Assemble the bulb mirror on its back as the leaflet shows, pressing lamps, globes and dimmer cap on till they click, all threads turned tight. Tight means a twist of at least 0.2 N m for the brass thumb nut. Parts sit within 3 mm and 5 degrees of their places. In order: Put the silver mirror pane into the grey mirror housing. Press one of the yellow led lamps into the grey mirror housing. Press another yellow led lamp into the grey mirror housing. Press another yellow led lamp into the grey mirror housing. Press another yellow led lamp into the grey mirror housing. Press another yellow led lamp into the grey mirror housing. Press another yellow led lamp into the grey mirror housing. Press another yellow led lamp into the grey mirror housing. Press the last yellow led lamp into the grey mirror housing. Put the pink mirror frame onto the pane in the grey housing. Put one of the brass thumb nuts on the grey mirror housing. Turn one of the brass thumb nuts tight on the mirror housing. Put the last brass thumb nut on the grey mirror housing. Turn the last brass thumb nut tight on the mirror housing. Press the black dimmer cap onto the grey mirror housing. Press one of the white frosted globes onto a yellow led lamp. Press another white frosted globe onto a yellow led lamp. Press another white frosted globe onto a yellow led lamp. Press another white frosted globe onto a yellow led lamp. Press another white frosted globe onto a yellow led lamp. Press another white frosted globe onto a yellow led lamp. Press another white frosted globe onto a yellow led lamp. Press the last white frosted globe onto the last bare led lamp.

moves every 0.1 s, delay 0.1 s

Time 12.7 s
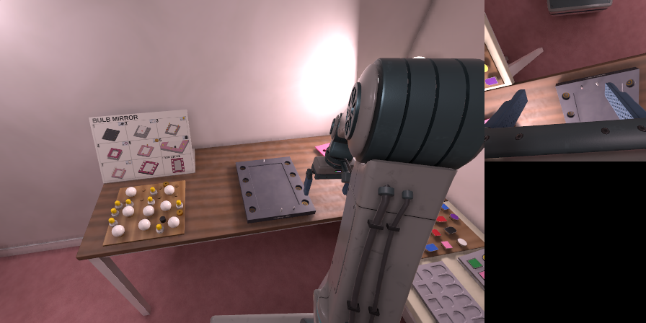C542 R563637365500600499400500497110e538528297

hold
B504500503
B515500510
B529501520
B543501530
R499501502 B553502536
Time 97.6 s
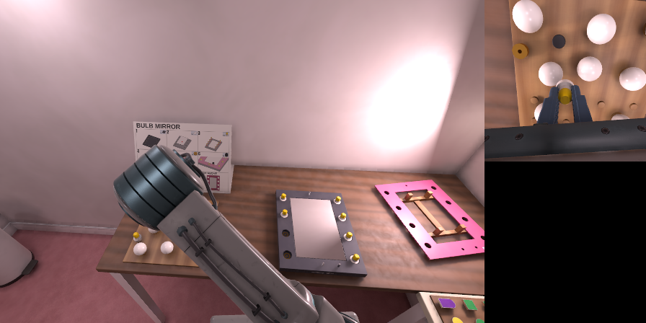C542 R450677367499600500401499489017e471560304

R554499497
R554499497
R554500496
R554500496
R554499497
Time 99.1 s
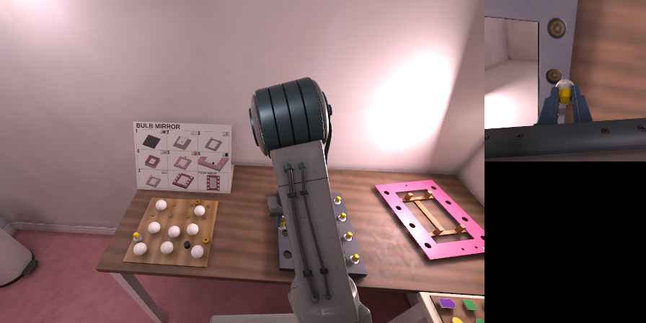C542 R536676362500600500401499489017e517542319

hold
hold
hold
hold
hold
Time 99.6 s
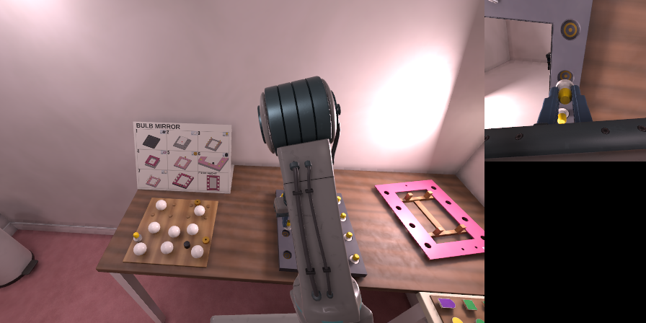C542 R539676361500600500401500489017e518542320

R499500500
hold
hold
hold
R500513500
R500525500
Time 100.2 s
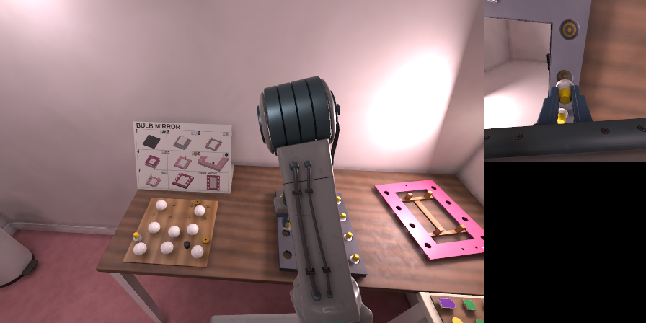C542 R539676361500600500401500489017e518542320

R500526501
R500518501
R500513500
R500512500
R500512500
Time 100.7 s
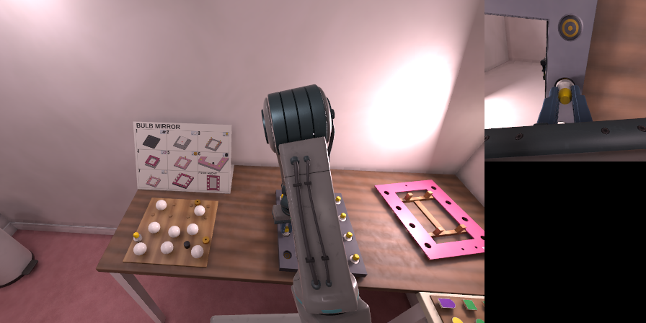C542 R539687362500600500401500489017e520549328

R500513501
R500511501
hold
hold
R500503500
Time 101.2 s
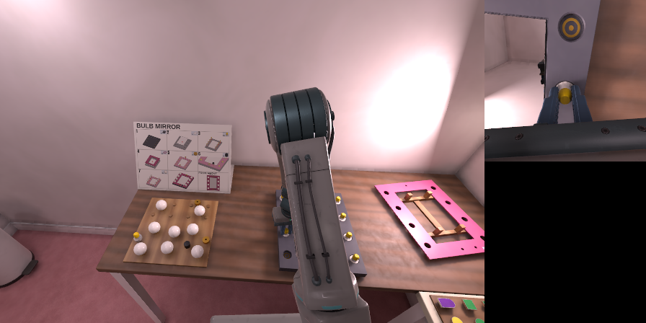C542 R539689362500600500401500489017e521550330

R500500500500500499514
hold
R500500500500500500500
hold
R499496500
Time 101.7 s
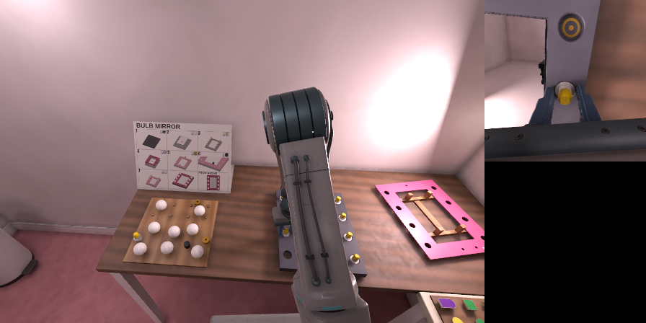C542 R539689362500600499401500489031e521550330

R497481499e489489485
R491467499
R472473499
R454489499
R444499499
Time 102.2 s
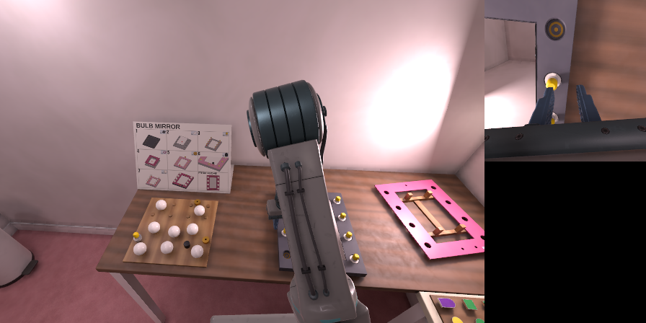C542 R533679362500600500401500489031e514544322

R442501499
R443501498
R443500499500500501500
R443499499e467507485
R444500499
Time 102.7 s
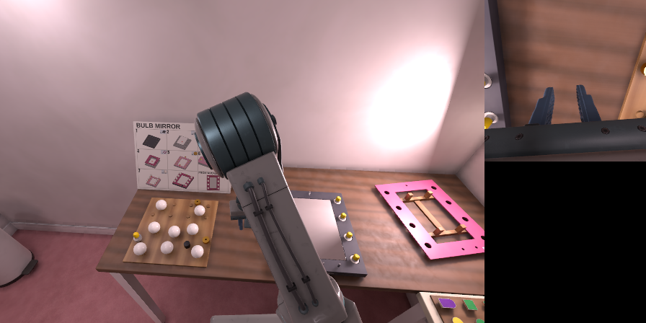C542 R500679361500600499401500489031e497546314

R443501498
R444500498
R444500499
R443500499
R443500499
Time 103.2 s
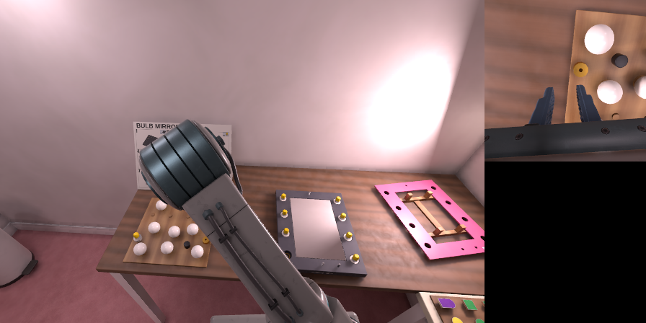C542 R470679360500600499401500489031e481552306

R443500498e474518487
R444501498e474520487
R443501498e476521490
R444500499e478522492
R444500499e480524494
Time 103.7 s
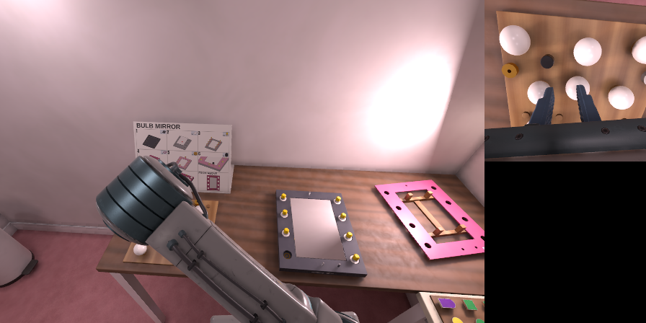C542 R439680359501600499401500489031e467562299

R444501499e481526496
R443501498500500501500e481529498
R443501498e482532500
R447501498e485532502
R468500500
